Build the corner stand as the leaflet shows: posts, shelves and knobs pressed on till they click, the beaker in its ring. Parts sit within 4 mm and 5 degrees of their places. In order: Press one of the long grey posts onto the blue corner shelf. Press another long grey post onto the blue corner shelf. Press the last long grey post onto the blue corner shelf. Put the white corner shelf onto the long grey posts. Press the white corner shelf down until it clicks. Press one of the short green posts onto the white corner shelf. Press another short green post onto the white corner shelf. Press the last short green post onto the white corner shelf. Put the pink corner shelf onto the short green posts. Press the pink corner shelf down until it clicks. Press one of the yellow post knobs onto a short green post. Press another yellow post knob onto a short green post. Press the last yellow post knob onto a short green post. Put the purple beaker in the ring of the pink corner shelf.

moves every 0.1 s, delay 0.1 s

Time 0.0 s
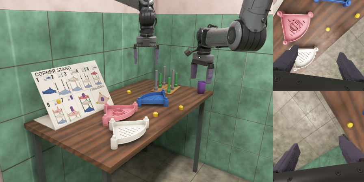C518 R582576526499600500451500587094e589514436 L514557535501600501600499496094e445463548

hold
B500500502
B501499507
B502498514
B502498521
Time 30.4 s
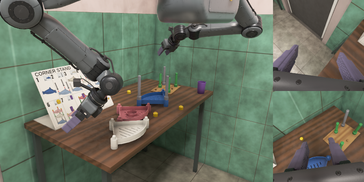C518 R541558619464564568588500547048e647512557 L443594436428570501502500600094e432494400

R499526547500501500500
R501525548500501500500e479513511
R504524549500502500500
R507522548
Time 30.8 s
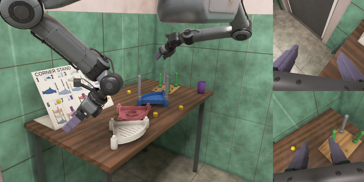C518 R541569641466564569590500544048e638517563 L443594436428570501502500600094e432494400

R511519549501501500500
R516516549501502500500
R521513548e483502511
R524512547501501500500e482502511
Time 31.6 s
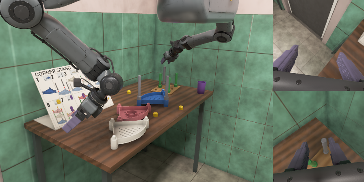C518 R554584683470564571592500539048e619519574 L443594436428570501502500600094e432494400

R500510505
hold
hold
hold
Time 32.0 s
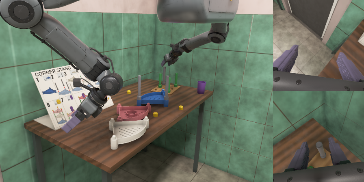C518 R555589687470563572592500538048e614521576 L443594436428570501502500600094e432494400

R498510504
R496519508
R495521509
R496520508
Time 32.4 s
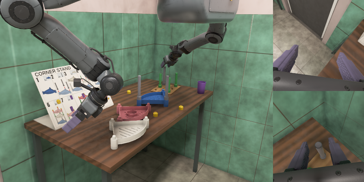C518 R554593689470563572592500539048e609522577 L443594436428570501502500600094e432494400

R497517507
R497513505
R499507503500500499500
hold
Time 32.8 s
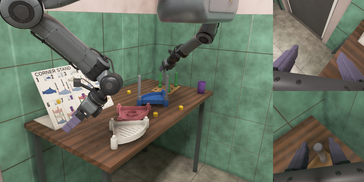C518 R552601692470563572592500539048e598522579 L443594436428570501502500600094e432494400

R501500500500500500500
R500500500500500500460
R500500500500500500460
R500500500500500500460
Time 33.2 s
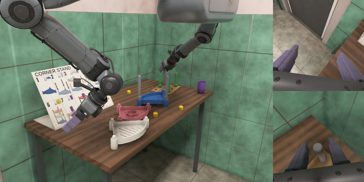C518 R553601693470563572592499539048e597522580 L443594436428570501502500600094e432494400

hold
R500500500500500500461
hold
hold
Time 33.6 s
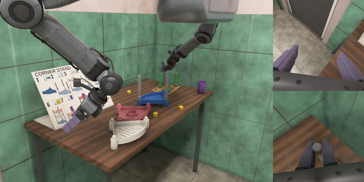C518 R553601693470563572592499539021e597522580 L443594436428570501502500600094e432494400

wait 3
R500489501
R500478501
R501472500
R500470498e524497496
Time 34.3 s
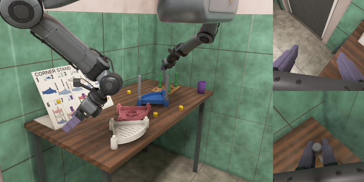C518 R552597693471563572592499539021e601521580 L443594436428570501502500600094e432494400

R499464492
R499458484
R499460473
R498467463
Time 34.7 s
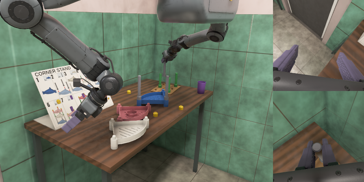C518 R552581689471563572592499539021e615518577 L443594436428570501502500600094e432494400

R496478455500501500500e535493482
R495486451e530496480
R494494449500500501500e527497480
R493500449500499501500e523498481
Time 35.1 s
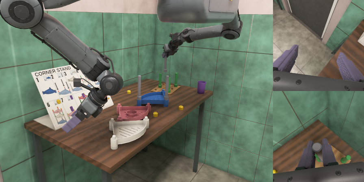C518 R551569670471563572593499538021e631515570 L443594436428570501502500600094e432494400

R492505448499498500500e519499481
R491509449
R490513450500498500500
R490517452
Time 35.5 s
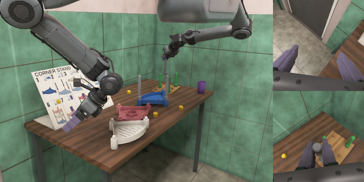C518 R548571647470563571592500540021e640514563 L443594436428570501502500600094e432494400

R491522456500498500500
R492527462500498500500e500511487
R495527474500498500500e496514488
R498524487
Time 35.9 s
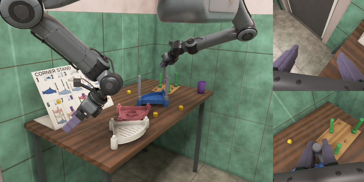C518 R545580627467563570591500542021e642516557 L443594436428570501502500600094e432494400

R499514496
hold
hold
hold
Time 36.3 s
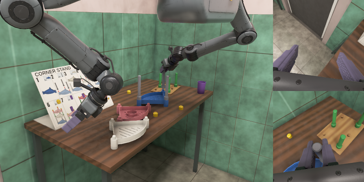C518 R544587624467563570590500543021e641520555 L443594436428570501502500600094e432494400

R500503500
R500507500501500501500
R501508500
R501508500
R500508501
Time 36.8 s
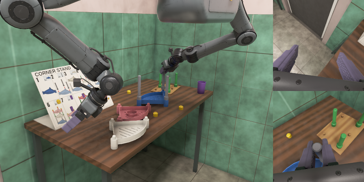C518 R544589624466563570590500543021e640521554 L443594436428570501502500600094e432494400

R500508500
R500508500
R500507500
R500509499
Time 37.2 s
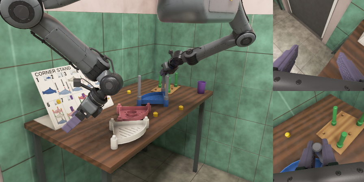C518 R544592624466562571590500543021e639522554 L443594436428570501502500600094e432494400

R501511497
R502507496
R502502496
R501501497
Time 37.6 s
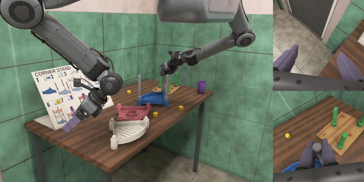C518 R544592625466561571590500543021e639523554 L443594436428570501502500600094e432494400

hold
hold
hold
R500500500499500499527
hold
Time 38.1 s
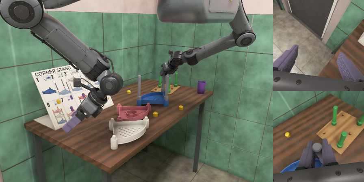C518 R544592624466562570590500543021e639522554 L443594436428570501502500600094e432494400

hold
R500500500
hold
hold
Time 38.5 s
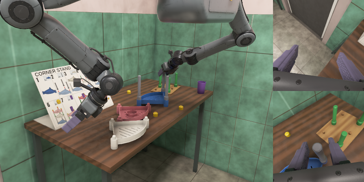C518 R544592624467563570590500543048e639522554 L443594436428570501502500600094e432494400

R500491500500498500500
R500476499500494500500
R499463498499489499500
R499457496499484499500e522454520
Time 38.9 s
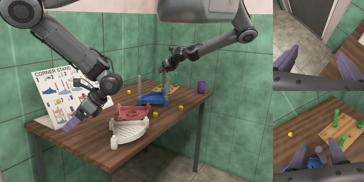C518 R544585623462563568587500549048e642518556 L443594436428570501502500600094e432494400

R498457492499482499500e522448519
R499460486498482499500e518448516
R498467475498483499500e517463501
R498479459498483499500e518492477
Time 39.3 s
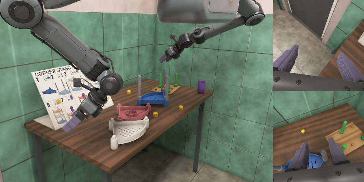C518 R544567619447565555571499570048e651496564 L443594436428570501502500600094e432494400

R494492450498486499500e515516464
R485501449499490499500e504521475
R476504455500490500484e497514493
R476506462500488500500e494509503
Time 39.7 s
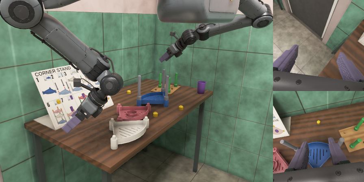C518 R540564597439567542557500582048e657498553 L443594436428570501502500600094e432494400

R480506467500486499500
R482505471500484498500
R482504473500482498500
R482504474501481499500
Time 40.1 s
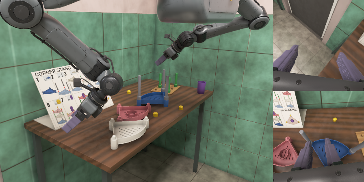C518 R531566583432568528537498593032e654501557 L443594436428570501502500600094e432494400

R481505472501481499500
R480505470500481499500
R479505470500481499500
R478505469501481498500
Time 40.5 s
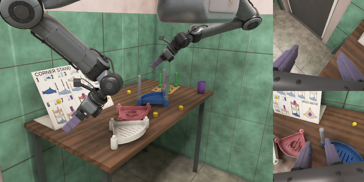C518 R522569570428569508508497600032e648502564 L443594436428570501502500600094e432494400

R477505467501481498500
R476506466500481499500
R476506465500481499500
R475506464501481498500
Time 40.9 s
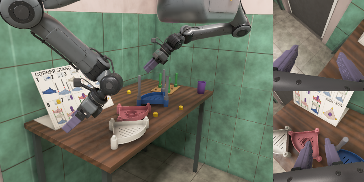C518 R513571555430571489480495598032e638511568 L443594436428570501502500600094e432494400

R474507464501481498500
R474507465500481498500e459529500
R476507466500482498500e458526499
R477508466501482499500
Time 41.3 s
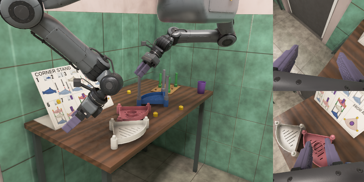C518 R501574539438573470452495588032e621524568 L443594436428570501502500600094e432494400

R479509467501481499500
R480509469500481498500
R481509471501481498500
R482510471501481498500
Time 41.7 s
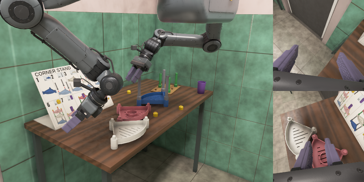C518 R492578524450574455429495570032e602532568 L443594436428570501502500600094e432494400

R484511472501482498500
R485511474501482498500e457500501
R487512475500481499500e456492507
R487512477500481499500e455486509
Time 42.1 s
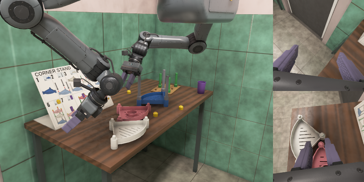C518 R486583512467576444412496547032e582534567 L443594436428570501502500600094e432494400

R487516475501482498500e451485505
R484522469501482498500e448490492
R484527466501482499500e447492483
R487530467501481499500e447489479
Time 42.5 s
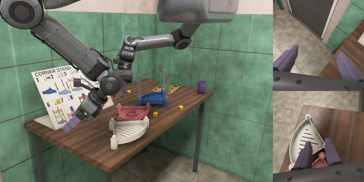C518 R479592499486577438402498520032e561529567 L443594436428570501502500600094e432494400

R491533472501482498500e448485477
R495533476501483498500e449478477
R498530482501485499500e453475478
R500524490501489500500e465480481
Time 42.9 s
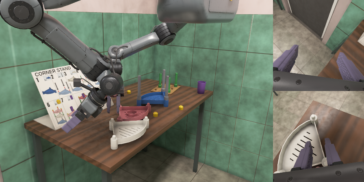C518 R476606487505578437400500493032e537522557 L443594436428570501502500600094e432494400

R501517496501493500500e478487485
hold
R501502500501499500500
hold
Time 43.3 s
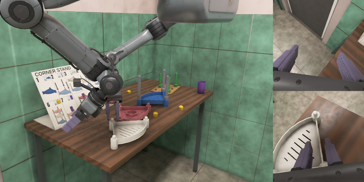C518 R476612485510578439401501484032e527516550 L443594436428570501502500600094e432494400

R500500499500500500500
R500504497
R500512492
R501518489
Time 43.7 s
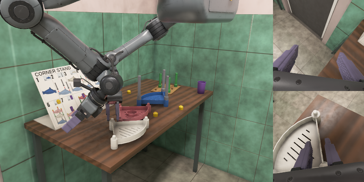C518 R477614484511579439401501484032e527516549 L443594436428570501502500600094e432494400

R501520490
R500519494
R500517497501500501500
R501512499
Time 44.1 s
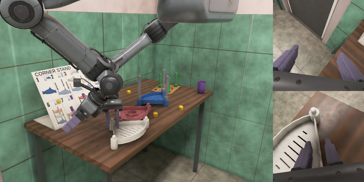C518 R477622481511579439401501483032e525518541 L443594436428570501502500600094e432494400

R501506500
hold
hold
R499499500500500500468
hold
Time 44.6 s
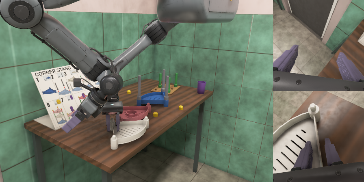C518 R477625480510579439401500483032e525519538 L443594436428570501502500600094e432494400

R500500500
hold
hold
hold
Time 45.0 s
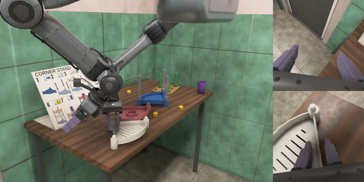C518 R477624481510579439401500483025e525519538 L443594436428570501502500600094e432494400

hold
hold
hold
hold
R499487500500505500500e504492525
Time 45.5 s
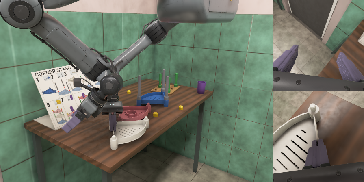C518 R477624481510579439401500483002e525519538 L443594436428570501502500600094e432494400

R499473501500510500500e509486545
R500466505500514500500e515486549
R500463505499517500500
R500463506499518499500
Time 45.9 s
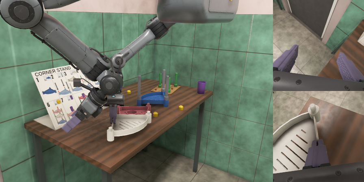C518 R477613481499579439400500500002e528515553 L443594436428570501502500600094e432494400

R500464509499518499500
R501467511499518500500
R503470513500518500500e531500526
R505472516500518500500e532501523
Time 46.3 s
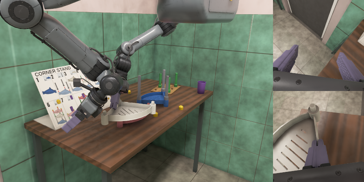C518 R477598486482579441404500529002e540512570 L443594436428570501502500600094e432494400

R505474518500518500500
R505477521500518500500
R506479523499518500500
R508481525499518500500
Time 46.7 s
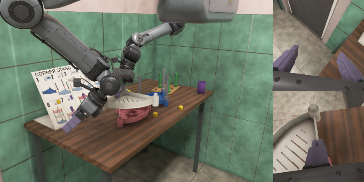C518 R479586495466579449416500554002e553511579 L443594436428570501502500600094e432494400

R509482527500518499500
R510484530500519499500
R510486532500519500500
R513489534500518500500
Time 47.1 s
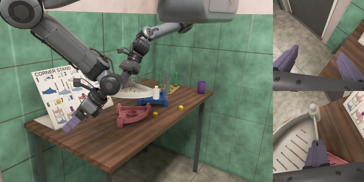C518 R483579507453579460435500576002e566509587 L443594436428570501502500600094e432494400

R513490536500518500500
R514492539500518500500
R515494540500518500500
R515494539500518500500
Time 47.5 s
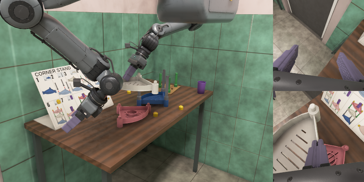C518 R489575524444579475459500591002e582505592 L443594436428570501502500600094e432494400

R515494538500518500500
R516494537500518500500
R517493536500519500500
R517492535500519500500
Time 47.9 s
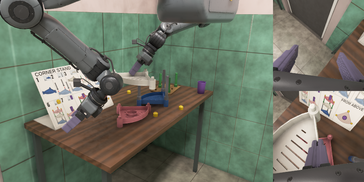C518 R495572541439579491486500599002e596500594 L443594436428570501502500600094e432494400

R517493533500518500500
R518492532500518500500
R519491532500518500500
R522491534500518500500e520482499
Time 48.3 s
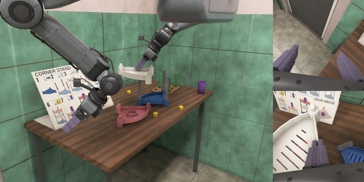C518 R503568556439579509515500599002e607495594 L443594436428570501502500600094e432494400

R525489535500519500500
R527487534500519500500
R528487532500518499500
R528487529500518500500
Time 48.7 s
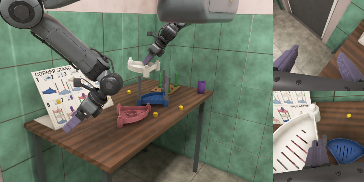C518 R514563572444579526542500591002e617487593 L443594436428570501502500600094e432494400

R528486527500518500500
R529487523500518500500
R528488522500519500500
R526492520500519499500
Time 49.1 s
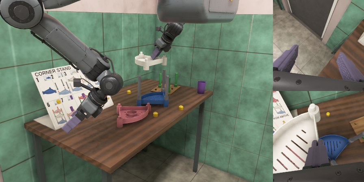C518 R526557583454579540566500575002e625479591 L443594436428570501502500600094e432494400

R524496518500519499500
R521500516500518500500
R520504514500518500500
R518509513500519499500e475511511
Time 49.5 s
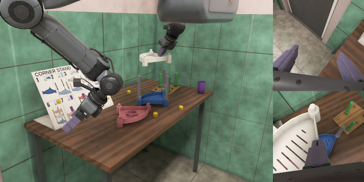C518 R537556591467579551584500554002e625478592 L443594436428570501502500600094e432494400

R515512511500518499500e469512512
R510511508500514500500e473510508
R507511504500510500500e474502508
R505511503500509499500e470491513
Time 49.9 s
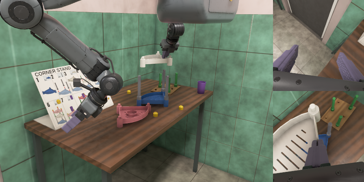C518 R543560595480579558595501532002e615482595 L443594436428570501502500600094e432495400

R504510504500508499500e467483512
R505513503500510500500e458478512
R507521503500514500500e447482511
R506523504500515499500e449491507
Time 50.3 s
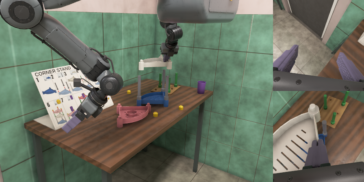C518 R545566597489579560598500518002e600476600 L443594436428570501502500600094e432494400

R504520502500512499500e461500502
R503513500500508500500e478503500
Re492502499
hold
